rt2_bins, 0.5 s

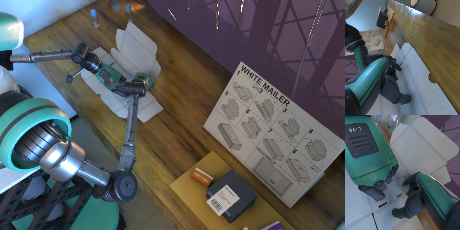R 499 -78 28, 4 13 -99, 83 55 10, 47, tips 15 3 124, 15 88 125, 7 43 74, -9 40 66, -22 39 59. L 454 -7 15, 43 -3 -90, 5 100 -1, 49, tips 11 -3 124, 13 -90 125, 6 -44 73, -9 -41 64, -21 -39 58. Base. Camera -26 -786 1185, 39 39 -84, 70 -71 0

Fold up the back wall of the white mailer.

0 129 128 128 128 128 128 124 128 128 128 128 129 128 128 128 128 128 128 128 128 128 128 128 128 128 128 128 128 130 128 128 128 128 128 128 128 128 128 128 128 128 128 128 128 128 128 128
